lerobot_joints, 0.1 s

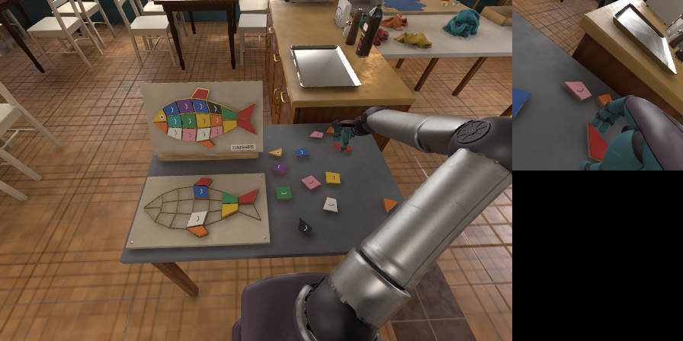R joints 51 53 40 83 -31 22 -8, 644 -213 58, -2 1 -100, 100 1 -2, 48, tips 15 15 124, 23 79 125, 6 78 125, -10 40 66, -22 39 59. Torso joints 625. Base. Head -3 52. Camera 17 148 704, 62 -3 -79, -5 -100 0
{"j1.pos": 50.9, "j2.pos": 52.7, "j3.pos": 39.6, "j4.pos": 82.7, "j5.pos": -30.9, "j6.pos": 22.0, "j7.pos": -7.6, "grip.pos": 50, "thumb_x.pos": 15.1, "thumb_y.pos": 15.2, "thumb_z.pos": 124.4, "index_x.pos": 23.4, "index_y.pos": 78.8, "index_z.pos": 125.5, "middle_x.pos": 6.1, "middle_y.pos": 78.1, "middle_z.pos": 125.1, "ring_x.pos": -10.2, "ring_y.pos": 40.0, "ring_z.pos": 66.0, "little_x.pos": -21.6, "little_y.pos": 38.9, "little_z.pos": 59.5, "t1.pos": 625.0, "forward.pos": 0.0, "left.pos": 0.0, "turn_left.pos": 0.0, "pan.pos": -2.8, "tilt.pos": 51.7}

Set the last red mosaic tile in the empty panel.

{"j1.pos": 47.6, "j2.pos": 55.1, "j3.pos": 33.8, "j4.pos": 78.1, "j5.pos": -31.5, "j6.pos": 19.5, "j7.pos": -2.2, "grip.pos": 50, "thumb_x.pos": 15.2, "thumb_y.pos": 15.0, "thumb_z.pos": 124.4, "index_x.pos": 23.4, "index_y.pos": 79.0, "index_z.pos": 125.5, "middle_x.pos": 6.1, "middle_y.pos": 77.9, "middle_z.pos": 125.0, "ring_x.pos": -10.3, "ring_y.pos": 39.8, "ring_z.pos": 66.4, "little_x.pos": -20.7, "little_y.pos": 39.5, "little_z.pos": 59.8, "t1.pos": 624.6, "forward.pos": 0.0, "left.pos": -0.1, "turn_left.pos": 0.0, "pan.pos": -3.0, "tilt.pos": 51.7}
